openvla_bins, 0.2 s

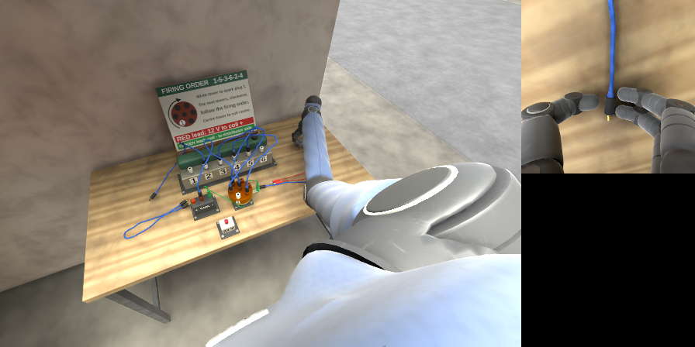R 250 -161 1302, 0 65 76, -100 -4 3, 25, tips 0 -25 158, 15 23 160, -15 23 160. Base. Head -38 50. Camera 899, 0 -64 -77

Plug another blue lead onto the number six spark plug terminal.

128 130 129 128 128 128 44 128 128 128 128 128 128 128 128 128 128 128 128 128 128
